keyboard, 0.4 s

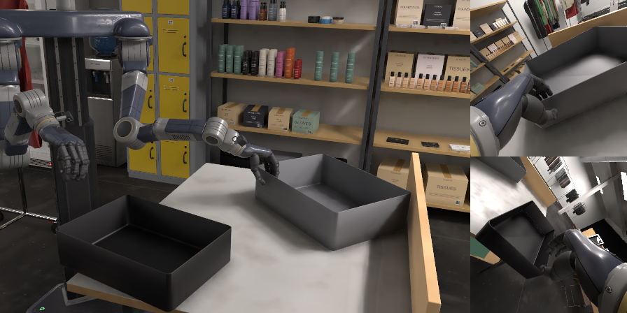R -408 456 1120, 13 93 -33, 89 -26 -39, 32, tips 15 23 125, 21 69 125, 4 70 126, -12 71 121, -27 72 109. L 124 552 1384, 35 93 -9, -83 26 -50, 31, tips 15 -24 125, 21 -70 125, 4 -70 125, -12 -70 122, -28 -73 109. Camera 654, 1 33 94, 100 -3 0

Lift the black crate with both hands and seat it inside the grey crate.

R> x1 L> x10 thumb 0 -6 -1 index 0 4 0 middle 0 4 0 ring 0 5 0 little 0 5 0
